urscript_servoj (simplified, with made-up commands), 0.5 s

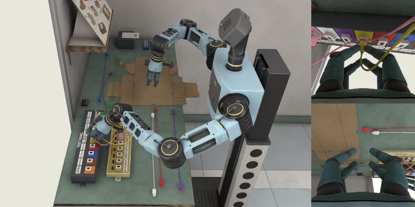R joints 80 70 -70 135 87 -96 -27, 377 -230 184, 15 0 -99, 1 100 0, 28, tips 19 -22 131, 19 22 131, -19 22 131, -19 -22 131. L joints 67 24 -76 83 38 -62 -27, 651 57 94, 66 -14 -74, 5 99 -14, 4, tips 18 8 129, 19 -12 131, -19 -5 128, -19 5 128. Torso joints 685. Base. Camera 427 1132 1173, -4 -77 -64, -100 3 4
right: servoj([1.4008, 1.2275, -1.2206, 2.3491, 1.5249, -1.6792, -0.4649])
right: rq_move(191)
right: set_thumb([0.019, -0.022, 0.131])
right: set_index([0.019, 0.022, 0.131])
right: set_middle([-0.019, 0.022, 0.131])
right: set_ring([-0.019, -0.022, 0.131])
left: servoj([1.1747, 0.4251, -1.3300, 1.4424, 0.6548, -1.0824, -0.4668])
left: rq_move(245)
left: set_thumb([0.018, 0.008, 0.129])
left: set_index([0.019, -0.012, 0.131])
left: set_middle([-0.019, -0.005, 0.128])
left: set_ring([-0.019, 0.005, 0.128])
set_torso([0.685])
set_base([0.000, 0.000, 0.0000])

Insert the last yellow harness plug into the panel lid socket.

right: servoj([1.4015, 1.2216, -1.2214, 2.3406, 1.5247, -1.6814, -0.4676])
right: rq_move(192)
right: set_thumb([0.018, -0.023, 0.131])
left: servoj([1.1710, 0.4156, -1.3329, 1.4202, 0.6501, -1.0751, -0.4730])
left: rq_move(255)
left: set_thumb([0.018, -0.020, 0.110])
left: set_index([0.019, 0.033, 0.093])
left: set_middle([-0.019, 0.031, 0.096])
left: set_ring([-0.019, -0.032, 0.096])
set_base([0.000, 0.000, -0.0001])
